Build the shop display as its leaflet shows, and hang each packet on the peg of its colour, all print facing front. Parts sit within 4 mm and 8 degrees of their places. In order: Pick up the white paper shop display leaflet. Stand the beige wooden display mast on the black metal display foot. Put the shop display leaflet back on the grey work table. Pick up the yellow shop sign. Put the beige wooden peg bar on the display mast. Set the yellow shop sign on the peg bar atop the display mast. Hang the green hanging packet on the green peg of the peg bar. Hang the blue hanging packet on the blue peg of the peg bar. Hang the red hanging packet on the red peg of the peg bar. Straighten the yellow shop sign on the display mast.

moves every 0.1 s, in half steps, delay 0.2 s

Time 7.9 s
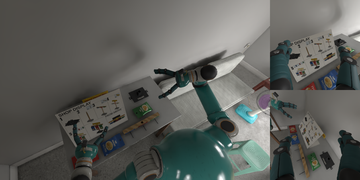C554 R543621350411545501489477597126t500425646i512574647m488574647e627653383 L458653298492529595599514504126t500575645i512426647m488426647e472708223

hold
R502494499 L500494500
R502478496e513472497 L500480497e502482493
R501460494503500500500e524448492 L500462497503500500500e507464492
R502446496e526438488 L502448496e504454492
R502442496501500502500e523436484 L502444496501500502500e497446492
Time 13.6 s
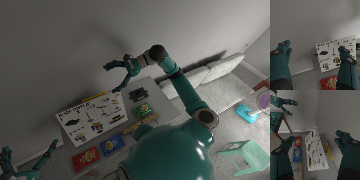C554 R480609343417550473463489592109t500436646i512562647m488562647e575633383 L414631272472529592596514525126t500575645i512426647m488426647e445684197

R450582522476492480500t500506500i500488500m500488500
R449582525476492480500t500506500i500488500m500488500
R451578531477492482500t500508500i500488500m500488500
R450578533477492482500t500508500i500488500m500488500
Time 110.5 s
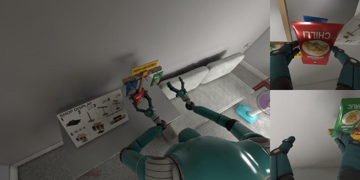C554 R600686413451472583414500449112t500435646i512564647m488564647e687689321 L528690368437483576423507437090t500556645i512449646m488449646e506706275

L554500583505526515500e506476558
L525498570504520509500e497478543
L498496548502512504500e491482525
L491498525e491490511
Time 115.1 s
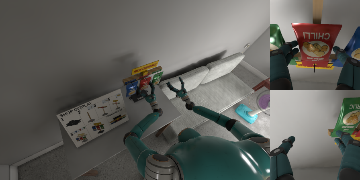C554 R600686413451472583414500449112t500435646i512564647m488564647e687689321 L536691400456474586411498454098t500560645i512446646m488445647e510698296

Li500499500
R498500499 Lt500499500
R490490486497500498500 L501504494
R477476469490500496500 L502506485501500498500
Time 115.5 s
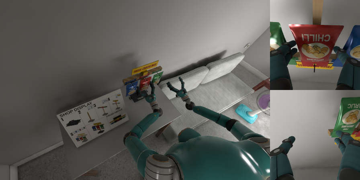C554 R600686413451472583414500449112t500435646i512564647m488564647e687689321 L536691400456474586411498454102t500560645i512442647m488442647e510698296

R464460452487500494500e511492502 L510510473
R451448439485500490500e508476521 L516512463
R442444438483500489500e496466537 L522516453
R437446442481498488500e479466548 L528518444
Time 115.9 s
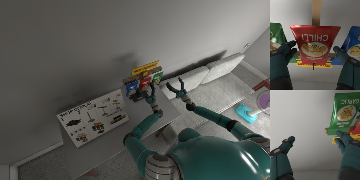C554 R595681407450478584414499449112t500435646i512564647m488564647e689689320 L537692397456474586411499454101t500560645i512442647m488442647e510699294

R433446449481498488500e462466554 L534522434
R428448453483500489500e444468557 L538522427
R425444461483500489500e426466558 L533516436
R422448466481500488500 L526516450
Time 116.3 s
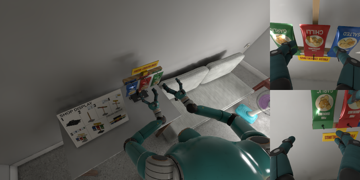C554 R581670394449494586414499448112t500435646i512564647m488564647e685682330 L543696385456475586411499454101t500560645i512442647m488442647e511704287

R418448477481498488500 L515508472
R414448487481498488500
R413454500479500489500
R411458515477500488500
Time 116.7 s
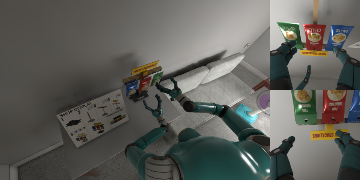C554 R564658387448509585415500448112t500435646i512564647m488564647e666674342 L549699374456474586411499454101t500560645i512442647m488442647e513707281

R416466537478500486500
R425476552481498488500
R448486550488498493500
R471494539495500497500
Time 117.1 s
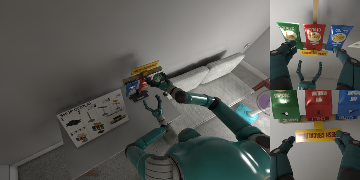C554 R545649390450528582414500448112t500435646i512564647m488564647e643661349 L549699374456474586411499454101t500560645i512442647m488442647e514707281

R488500523497500501500
hold
hold
hold
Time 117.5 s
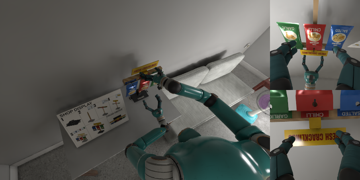C554 R537648398451535580415500448112t500435646i512564647m488564647e636655350 L549699374456474586411499454101t500560645i512442647m488442647e514707281

R494500513
R485500524
R484500523500498500500
R487500520
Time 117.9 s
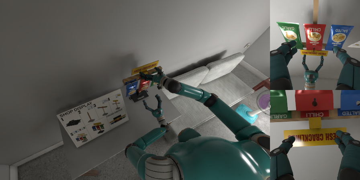C554 R537648399451534580415499448112t500435646i512564647m488564647e635655350 L549699374456474586411499454101t500560645i512442647m488442647e513707281

R492500516
R495500511
R495500508
R495500508
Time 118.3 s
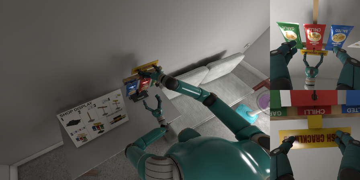C554 R534648404450535579415499447112t500435646i512564647m488564647e633653350 L549699374456474586411499454101t500560645i512442647m488442647e513707281

R495500508
R494500510
R494500510
R495500508
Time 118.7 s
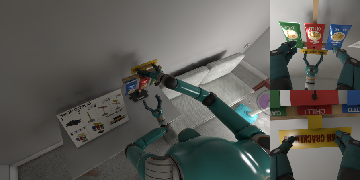C554 R533648406450534580415499447112t500435646i512564647m488564647e632653350 L549699374456474586411499454101t500560645i512442647m488442647e513707281

R496502510
R495500508
R495500508
R496500510
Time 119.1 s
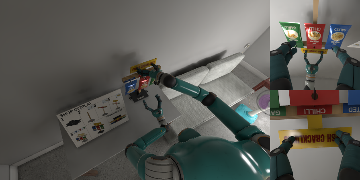C554 R532648408450535579415499447112t500435646i512564647m488564647e631652349 L549699374456474586411499454101t500560645i512442647m488442647e513707281

R497500508
hold
R500500504
R502500501t500501500
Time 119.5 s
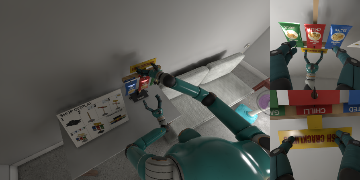C554 R531648408450535580415499447112t500434645i512564647m488564647e630652349 L549699373456474586411499454101t500560645i512442647m488442647e513707281

R504500498
R505500496m500499499
R504500493m500499500
R504500493
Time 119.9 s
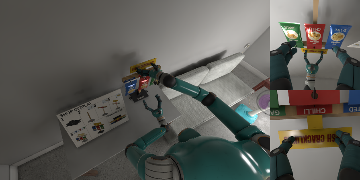C554 R531648408450534580415499447112t500435645i512564647m488564647e630652349 L549699374456474586411499454101t500560645i512442647m488442647e513707281

R503500495
R502502497
R502502497
R502500497
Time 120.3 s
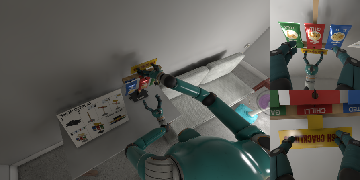C554 R532648407450534579415499447111t500435645i512564647m488564647e631652350 L549699374456474586411499454101t500560645i512442647m488442647e513707281

R502500497
R500500496
hold
R502500497
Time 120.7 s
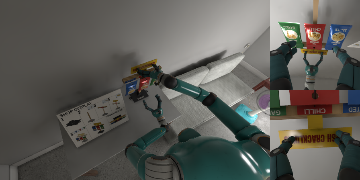C554 R533648406450534579415499447111t500435645i512564647m488564647e632653350 L549699374456474586411499454101t500560645i512442647m488442647e513707281

R505500492
R511500483
R518500467
R529500454
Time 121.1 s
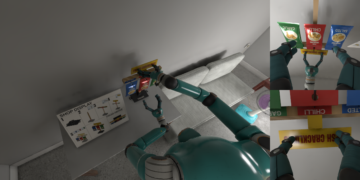C554 R533648405450535579415499447111t500435645i512564647m488564647e633653350 L549699374456474586411499454101t500560645i512442647m488442647e513707281

R544498445e540512504
R561498444
R579500464
R589502489
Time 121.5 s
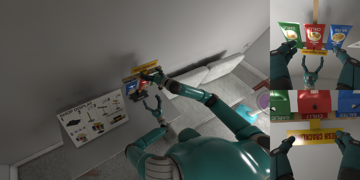C554 R540648395450534579415499447111t500435645i512564647m488564647e638656350 L549699374456474586411499454101t500560645i512442647m488442647e513707281

R581500503
R561500505
R532500501 L500500500
hold
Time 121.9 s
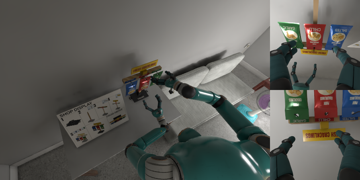C554 R557648391450534579415499447111t500435645i512564647m488564647e654659350 L549699374456474586411499454101t500560645i512442647m488442647e513707281

hold
hold
hold
hold
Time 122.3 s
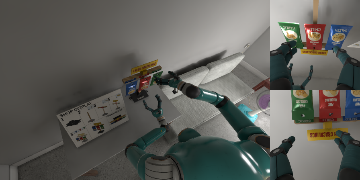C554 R561648391450535579415499447111t500435645i512564647m488564647e658660350 L549699374456474586411499454101t500560645i512442647m488442647e514707281

hold
hold
hold
hold
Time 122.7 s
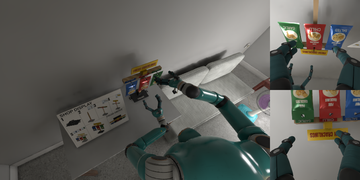C554 R561648391450535579415499447111t500435645i512564647m488564647e658660350 L549699374456474586411499454101t500560645i512442647m488442647e514707281

hold
hold
hold
hold
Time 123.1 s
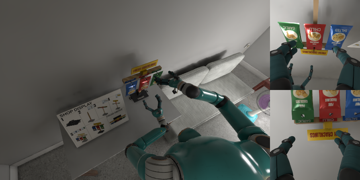C554 R561648391450535579415499447111t500435645i512564647m488564647e658660350 L549699374456474586411499454101t500560645i512442647m488442647e514707281

done
